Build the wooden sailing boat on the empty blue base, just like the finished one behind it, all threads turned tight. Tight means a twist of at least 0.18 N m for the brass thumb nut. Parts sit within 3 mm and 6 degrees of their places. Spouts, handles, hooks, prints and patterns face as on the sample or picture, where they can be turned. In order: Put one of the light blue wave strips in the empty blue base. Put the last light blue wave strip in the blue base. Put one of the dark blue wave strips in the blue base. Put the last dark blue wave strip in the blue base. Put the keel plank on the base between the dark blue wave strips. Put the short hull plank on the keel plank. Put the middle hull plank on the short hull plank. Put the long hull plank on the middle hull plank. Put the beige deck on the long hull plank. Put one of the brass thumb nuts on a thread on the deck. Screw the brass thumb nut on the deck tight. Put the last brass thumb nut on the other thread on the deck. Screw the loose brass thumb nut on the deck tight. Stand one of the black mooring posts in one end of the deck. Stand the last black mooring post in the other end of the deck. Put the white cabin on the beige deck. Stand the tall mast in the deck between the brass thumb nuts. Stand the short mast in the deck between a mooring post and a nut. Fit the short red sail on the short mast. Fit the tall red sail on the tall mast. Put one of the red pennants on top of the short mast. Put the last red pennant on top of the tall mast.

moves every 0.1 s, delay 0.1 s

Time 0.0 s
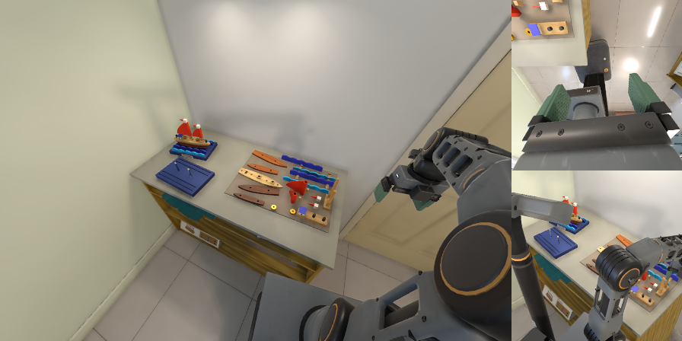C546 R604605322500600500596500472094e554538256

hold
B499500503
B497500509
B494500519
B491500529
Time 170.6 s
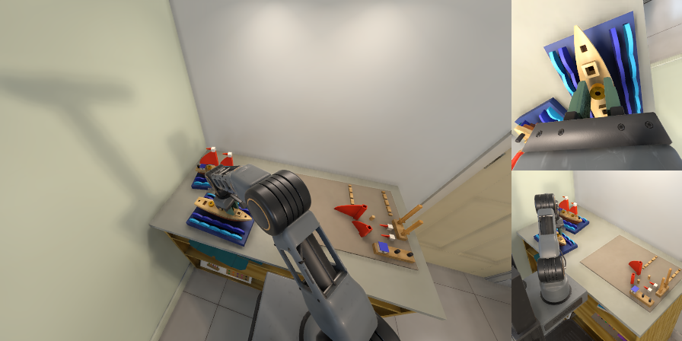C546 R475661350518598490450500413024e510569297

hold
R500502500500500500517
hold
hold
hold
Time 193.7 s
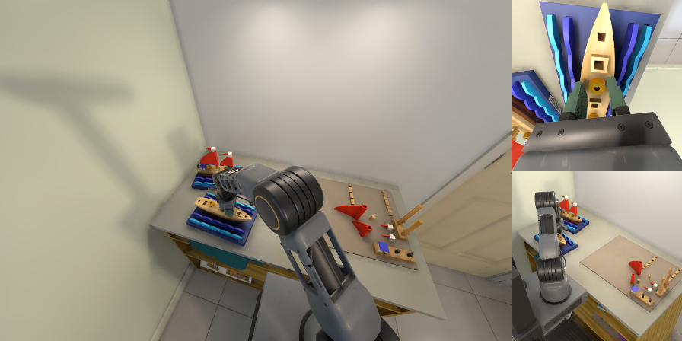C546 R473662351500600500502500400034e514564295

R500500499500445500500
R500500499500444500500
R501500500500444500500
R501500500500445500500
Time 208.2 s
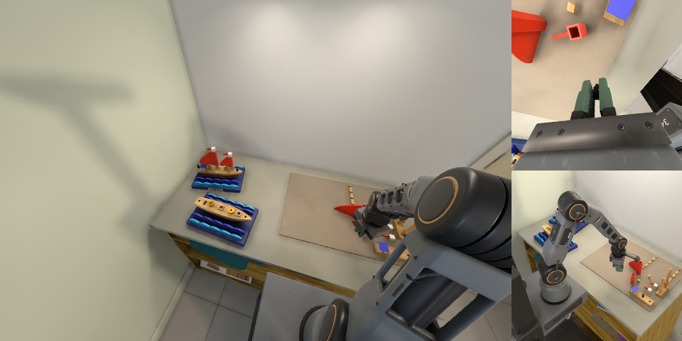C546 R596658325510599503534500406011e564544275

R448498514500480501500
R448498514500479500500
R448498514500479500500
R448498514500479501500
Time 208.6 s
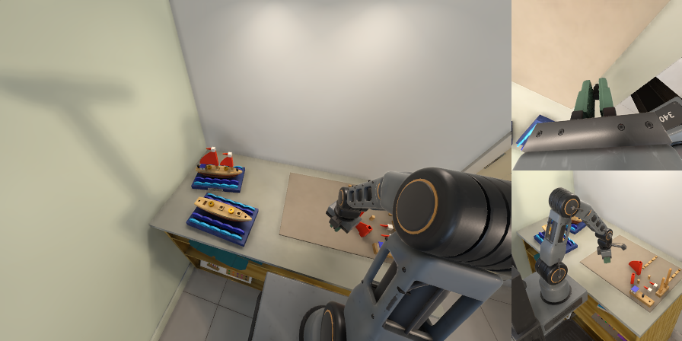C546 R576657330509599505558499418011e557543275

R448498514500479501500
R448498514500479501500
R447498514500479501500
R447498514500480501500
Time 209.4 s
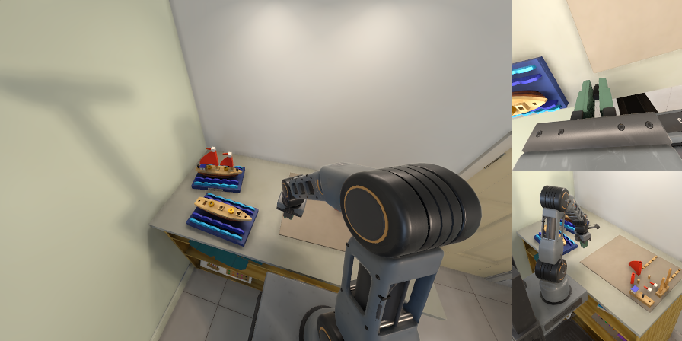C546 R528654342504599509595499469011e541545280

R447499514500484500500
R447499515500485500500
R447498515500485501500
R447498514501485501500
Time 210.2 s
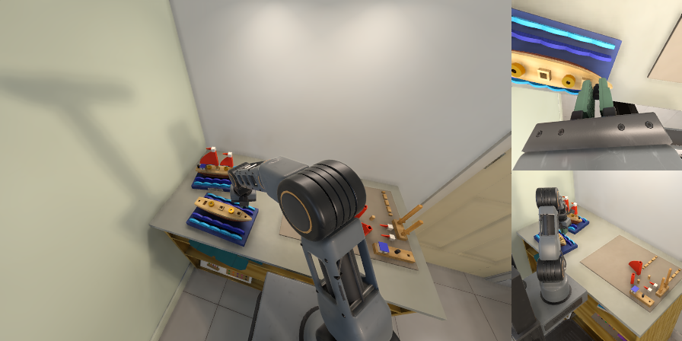C546 R485652353499599510600500509011e524554288

R447498513500489501500
R448498514500489501500
R448498514500490501500
R448498514501491500500
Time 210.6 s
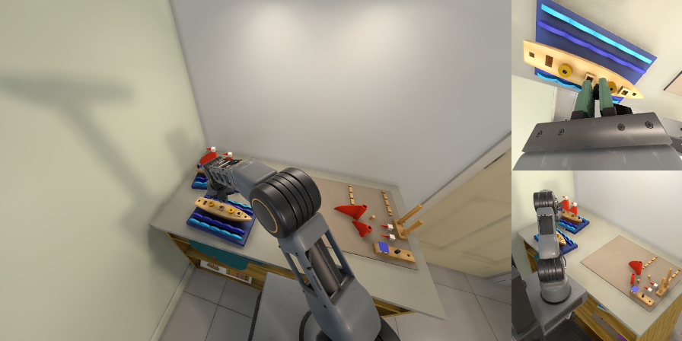C546 R459651360497600509596500527011e510567295

R449499513501491500500
R452502513500492501500
R456505512500493501500
R468513509501495501500
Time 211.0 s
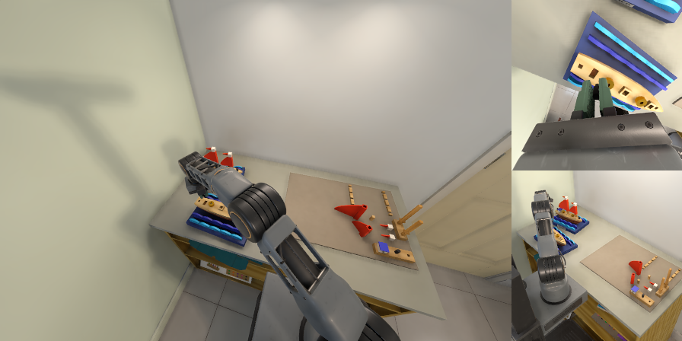C546 R439652365496600509592500539011e498586300

R482523505501497500500
R493520503
hold
R500500500500500501500
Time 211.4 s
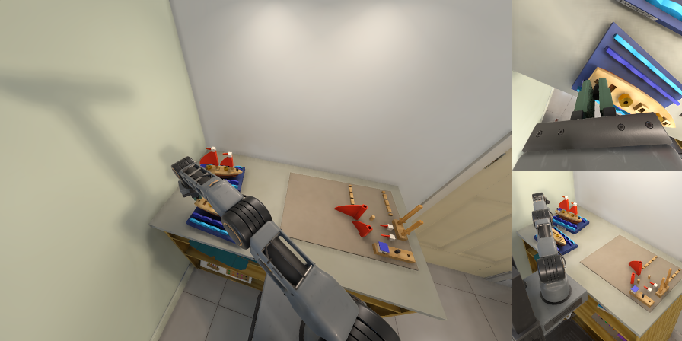C546 R434659366496599510591499541011e495597302

hold
hold
hold
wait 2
R501503499499500499500
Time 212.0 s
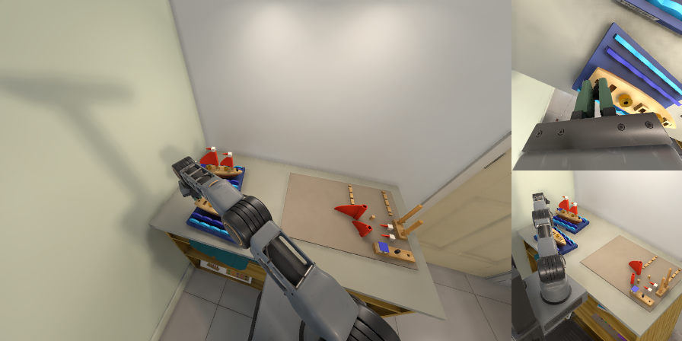C546 R434659366496599510591500541011e495597302

R501506499498500499500
R501508499
R500507500499500500500
R500506499
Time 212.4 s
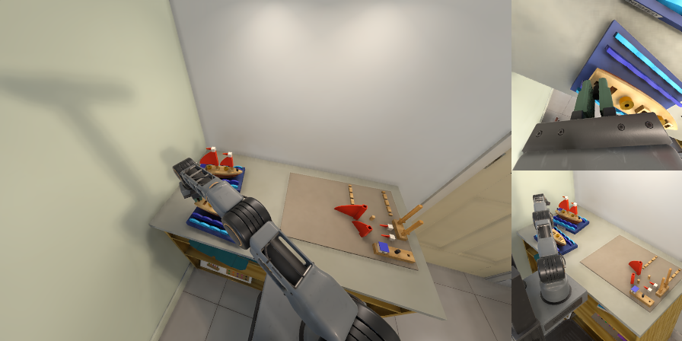C546 R434661366496600508591500541011e494599302

R500507500
hold
hold
hold
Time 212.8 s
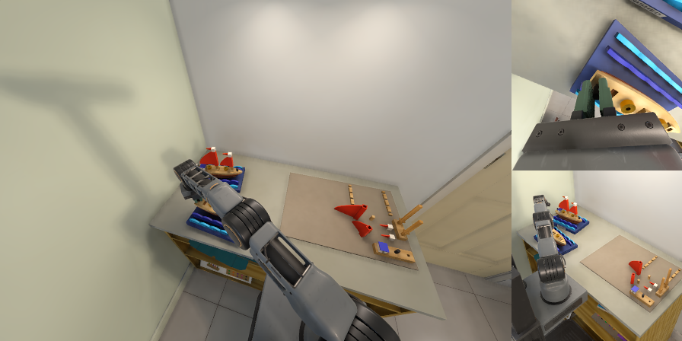C546 R434663366496600507591500541011e494600303

R501506500
R501511499
R501514499
R500513499
R501514499
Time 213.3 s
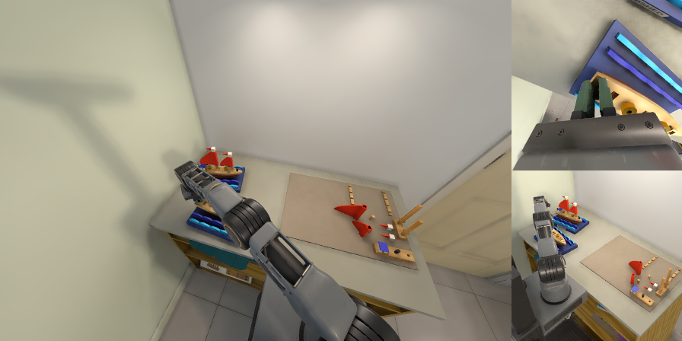C546 R433665366496600508591500541011e494601303

hold
hold
R501509499
R500504499
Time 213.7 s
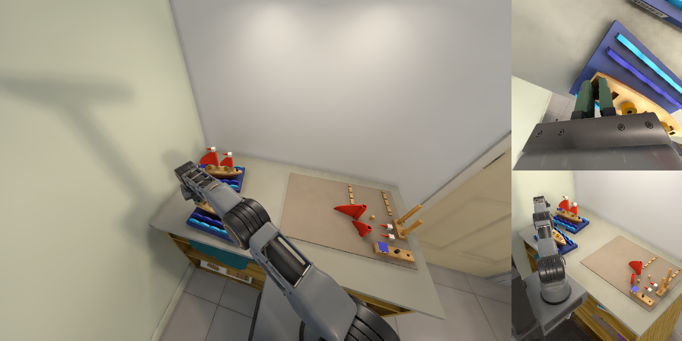C546 R433665366496600509591500541011e494600303

R500501499
R500499499
hold
hold
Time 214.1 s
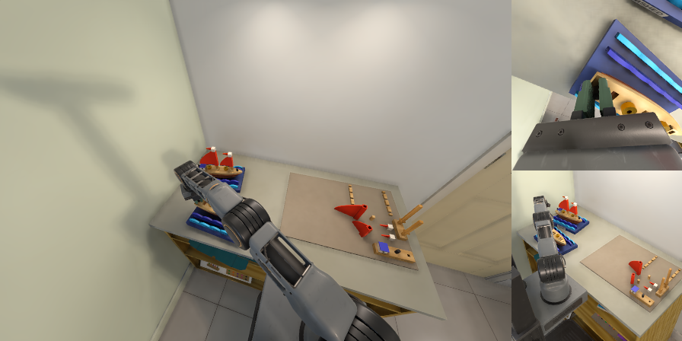C546 R434664366496600508591500541011e494600303

R501500500
R501502500500500500512
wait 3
R500501500
hold
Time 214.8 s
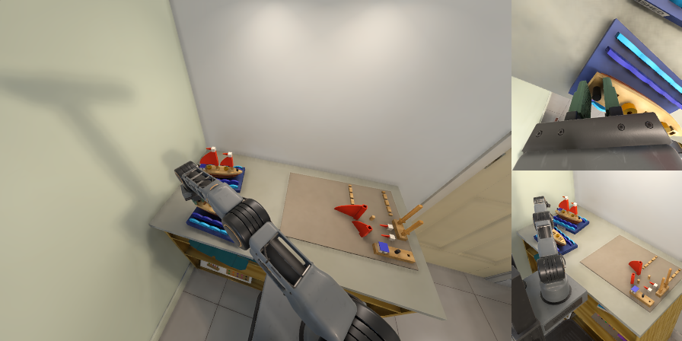C546 R434665366496600508591500541023e494601303

hold
hold
R501486500500500500506
R504474499
R516474496500503500500
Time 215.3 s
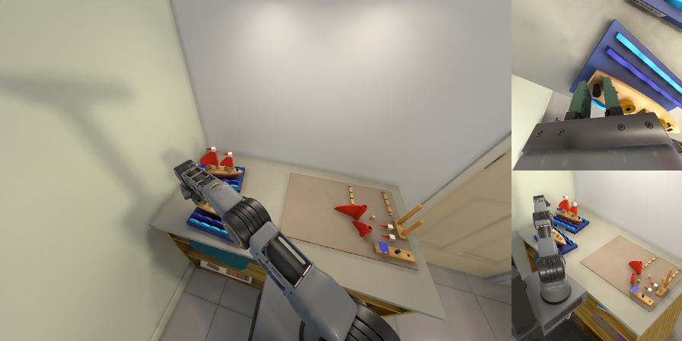C546 R435660366496600508591500541023e495597302

R529482492499505500500
R540488490499507500500
R548495488499509500500
R553501486499510499500
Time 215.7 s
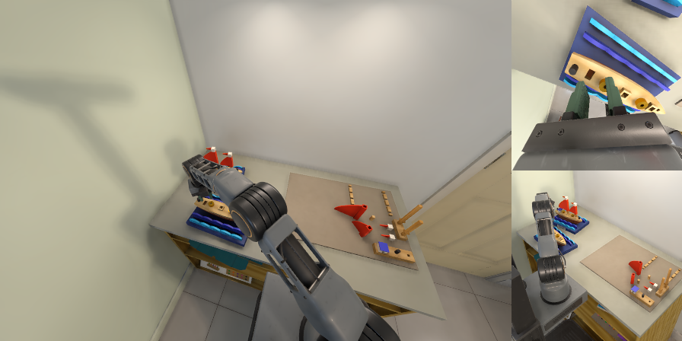C546 R450654362497600507595501532029e504575298

R554503485499510499500
R554502486499511500500
R554502486499511500500
R553503486499512499500
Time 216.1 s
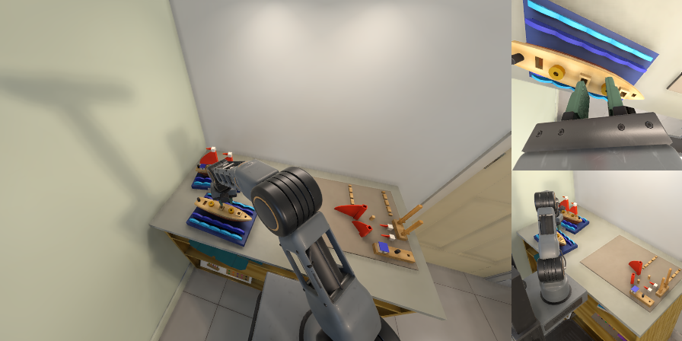C546 R474655356498600507599501516029e516561293

R553503486499513499500
R553502486499513500500
R553502486499513500500
R553502487499514500500
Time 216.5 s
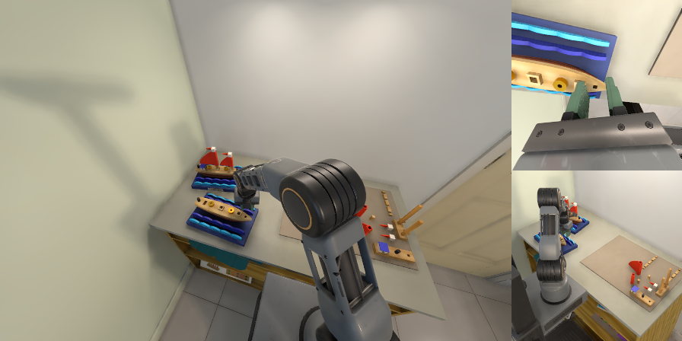C546 R497656350499600506600502497029e527552289

R553502487499515499500
R553502486499516499500
R552502486499517500500
R552502487499518500500
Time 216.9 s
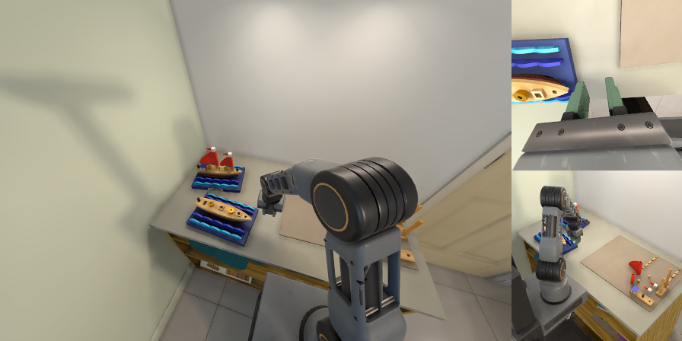C546 R520657344500600505596502473029e537547284

R553502487499518500500
R553502487499519500500
R552502487499520499500
R552502488499520499500
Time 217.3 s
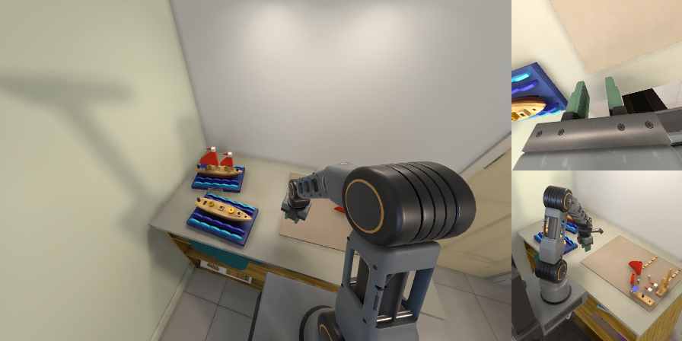C546 R540658339500600504586502449029e544545281

R553502488499521500500
R553502487499522500500
R553502487499522500500
R553502487499522499500
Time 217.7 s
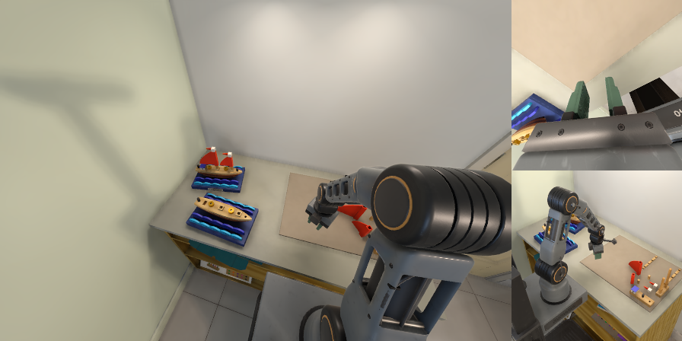C546 R566659332501600502563502422029e555544278

R553502488499522499500
R553502488500521500500
R553502488500521500500
R553502488499521500500
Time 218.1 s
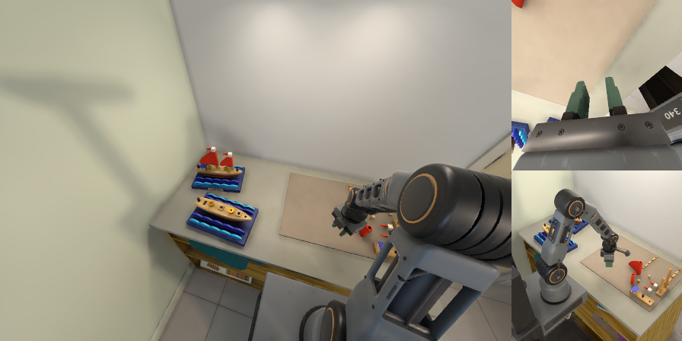C546 R589660326501600502534501406029e564545277

R553502488499520500500
R554503488499520500500
R554503488499519500500
R554502488500518500500
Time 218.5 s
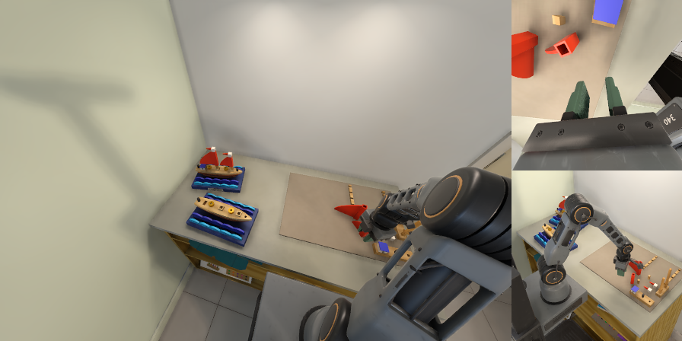C546 R612661320500600500505500400029e574548278

R554502488500517499500
R553504488499516500500
R551508489499515500500
R541515491500512500500
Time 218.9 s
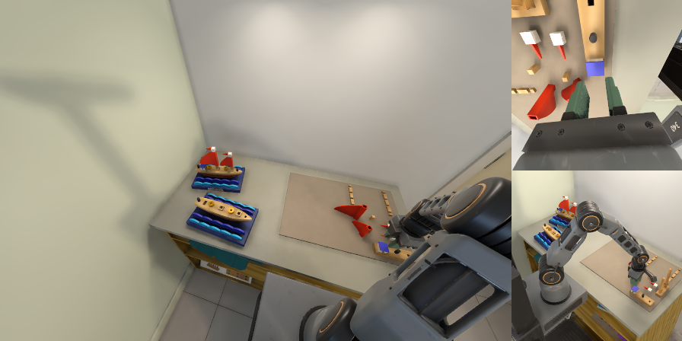C546 R635663315500600500480500402029e587554277

R524524495500507499500
R511522499500503499500
R504512501
hold
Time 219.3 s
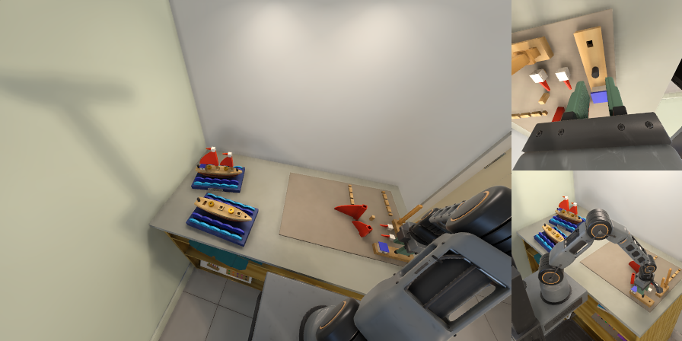C546 R641671313500600500474500404029e593560279

hold
hold
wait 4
R499507500
R499514500
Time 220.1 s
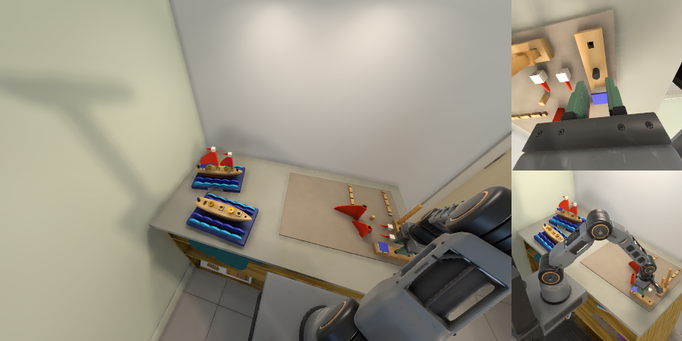C546 R641671313500600500474500403029e594560280

R500517500
R500516500
R500510500
hold
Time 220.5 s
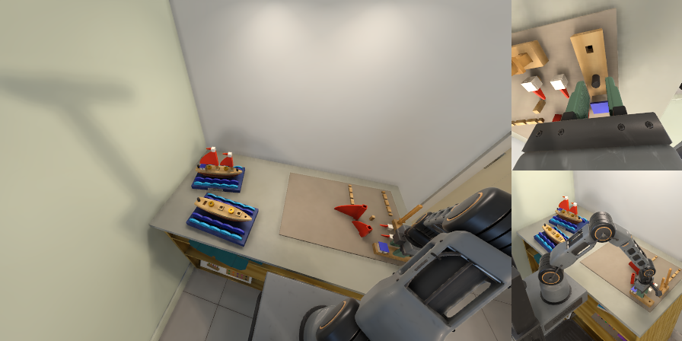C546 R641678313500600500474500403029e596564282

hold
R500499500500500500471
hold
R500500500
hold
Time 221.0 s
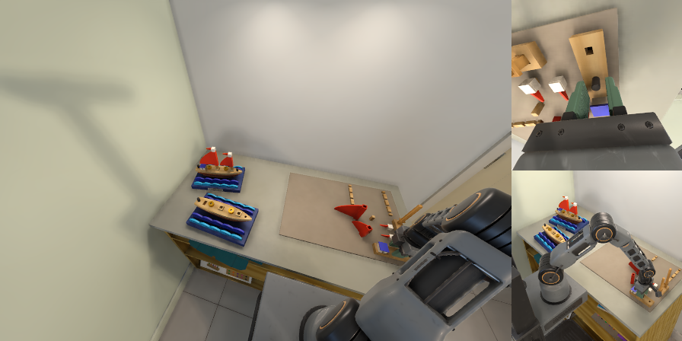C546 R641678313500600500474500403026e596564282

hold
hold
hold
hold
R499487500
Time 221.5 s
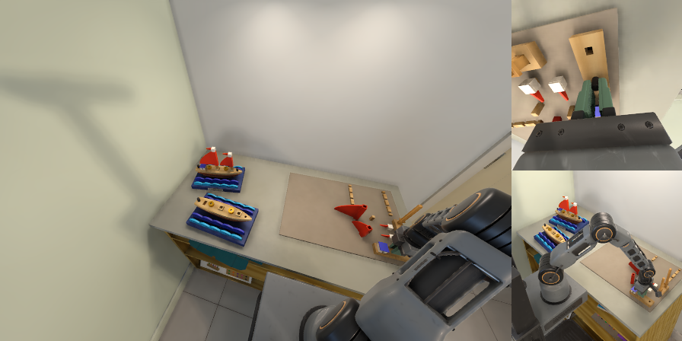C546 R641678313500600500474500403010e596564282

R496474500500498500500
R483470503500491500500
R468474507500484500500
R456483510499478500500
